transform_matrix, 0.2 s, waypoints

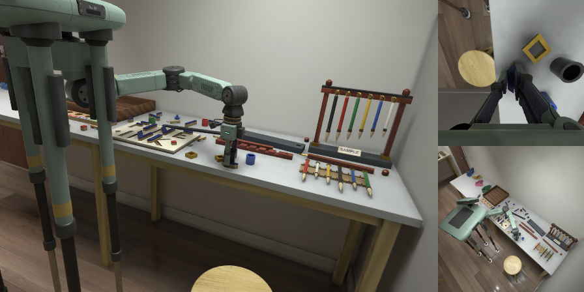R 228 -552 829, 0 0 -100, 97 -26 0, 12. Base. Camera -710 -598 1243, 93 8 -36, 12 -99 8
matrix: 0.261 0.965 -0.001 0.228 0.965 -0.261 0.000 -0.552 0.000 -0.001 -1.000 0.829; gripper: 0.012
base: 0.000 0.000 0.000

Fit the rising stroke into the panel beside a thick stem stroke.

matrix: 0.260 0.966 -0.001 0.228 0.966 -0.260 0.000 -0.552 0.000 -0.001 -1.000 0.833; gripper: 0.000
